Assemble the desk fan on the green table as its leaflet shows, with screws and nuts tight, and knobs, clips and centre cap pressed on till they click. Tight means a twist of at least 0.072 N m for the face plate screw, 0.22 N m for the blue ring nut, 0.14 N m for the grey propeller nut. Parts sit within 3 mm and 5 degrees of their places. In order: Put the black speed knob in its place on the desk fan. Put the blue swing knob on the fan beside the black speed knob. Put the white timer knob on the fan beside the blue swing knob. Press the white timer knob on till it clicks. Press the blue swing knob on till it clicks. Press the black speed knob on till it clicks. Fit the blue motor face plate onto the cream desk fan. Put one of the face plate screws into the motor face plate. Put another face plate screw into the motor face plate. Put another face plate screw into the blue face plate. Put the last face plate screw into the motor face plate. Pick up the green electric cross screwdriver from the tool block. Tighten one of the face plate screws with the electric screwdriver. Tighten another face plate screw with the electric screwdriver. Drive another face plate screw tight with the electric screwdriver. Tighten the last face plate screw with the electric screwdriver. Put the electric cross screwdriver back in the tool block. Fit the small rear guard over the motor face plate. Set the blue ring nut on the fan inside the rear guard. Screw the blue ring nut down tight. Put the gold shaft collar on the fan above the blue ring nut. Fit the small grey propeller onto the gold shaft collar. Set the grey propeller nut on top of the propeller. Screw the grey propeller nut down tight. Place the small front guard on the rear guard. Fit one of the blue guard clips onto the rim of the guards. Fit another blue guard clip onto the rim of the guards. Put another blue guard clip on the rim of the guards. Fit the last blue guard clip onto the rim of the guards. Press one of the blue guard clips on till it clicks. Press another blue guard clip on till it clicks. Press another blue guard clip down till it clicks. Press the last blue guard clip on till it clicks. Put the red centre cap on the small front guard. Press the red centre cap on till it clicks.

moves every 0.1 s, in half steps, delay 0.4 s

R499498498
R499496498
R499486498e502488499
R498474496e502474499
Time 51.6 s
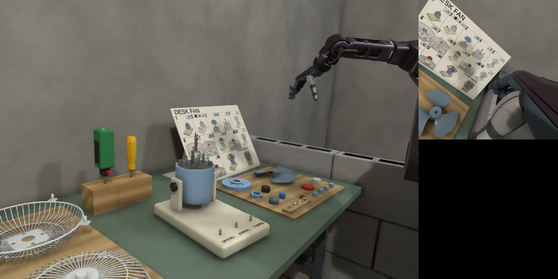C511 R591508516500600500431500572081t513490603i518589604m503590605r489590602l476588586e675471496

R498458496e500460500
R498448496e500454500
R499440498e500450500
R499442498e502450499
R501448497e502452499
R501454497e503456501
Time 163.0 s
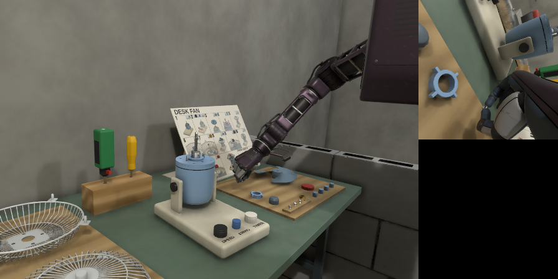C511 R536578477468591527437501422000t515530590i516546592m505537556r492534550l482534545e605486490

R530500500500458496500e496496500
R532502497500458496500e502504499
R532502499500458496500i500498499e502506499
R532502497498458496500m500500501e499508498
R530500498499458498500e499510498
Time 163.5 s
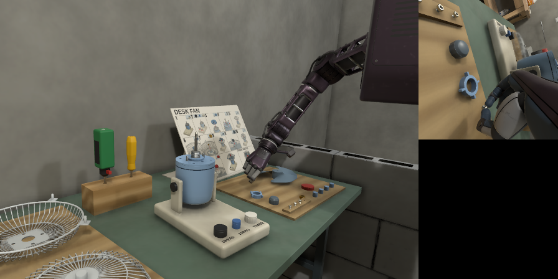C511 R544578477462592514467501406000t515530590i516546592m505537556r492534550l482534545e603482490

R530500498499458498500r500500501e501510497
R530502498499458498500e498512496
R530502498500460496500e498514496
R529502496500458496500e500514496
R530500498501460497500e501514497
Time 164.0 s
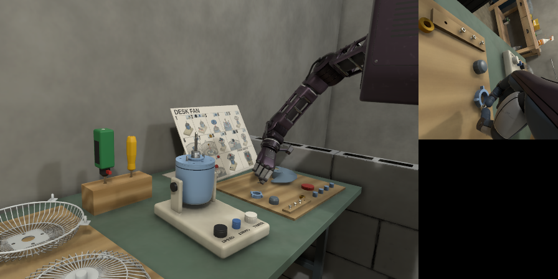C511 R552579477462592501501501400000t515530590i516546592m505537557r492534550l482534545e604484490

R530504498499460498500e500516496
R525512498499464498500e492522492
R521522498499470498500e491530489
R514528496501482497500e491532489
R507530497
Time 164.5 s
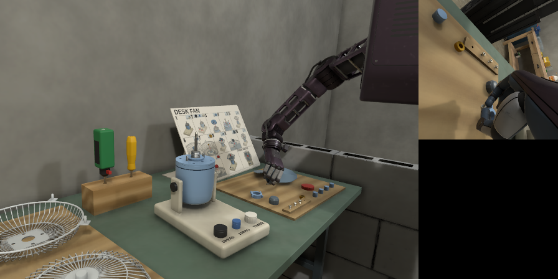C511 R559579476465593488534501406000t515530590i516546592m505537557r492534551l482534545e604487489

R501522497502498499500
hold
hold
hold
hold
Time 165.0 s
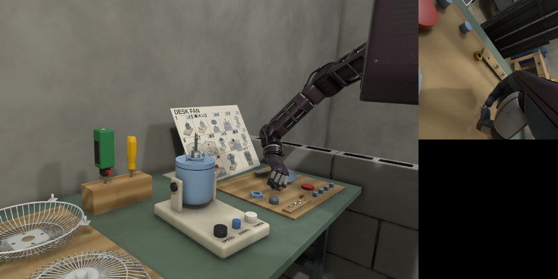C511 R562585476469594483547500412000t515530590i516546592m505537557r492534551l482534545e602494487

R499502498
R499504498
R501506497
R501506497
hold
R499498498
hold
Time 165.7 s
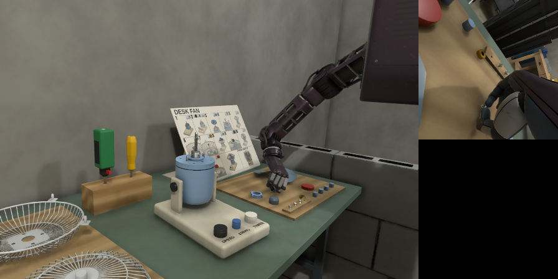C511 R562586476469594483547500412000t515530590i516546592m505537557r492534551l482534545e601495486

hold
hold
hold
hold
Rt499502499
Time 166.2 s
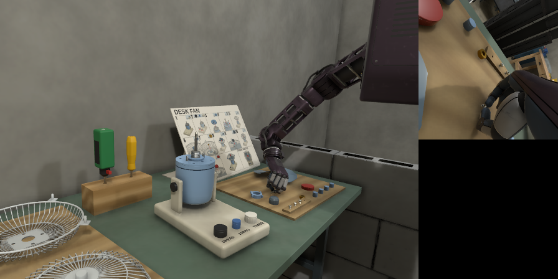C511 R562587476469594483547500412000t515530590i516546592m505537557r492534551l482534545e601495486

Rt500501500i500499500
Rt500499500i500501500
Rt501496500i500503500
Rt500495501i499505500
Rt500497500i499506500m500500501r500500501l500500501
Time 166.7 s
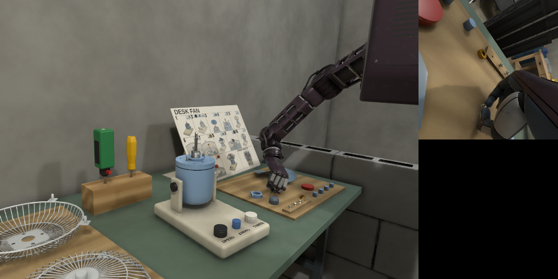C511 R562587476469594483547500412000t515530590i516546592m505537557r492534551l482534545e601495486

Rm500500503r500500502l500499502
Rm500499503r500499502l500499503
Rt499500500m500499503r500499503l501499503
Rm500500503r500500502
Rr500500502
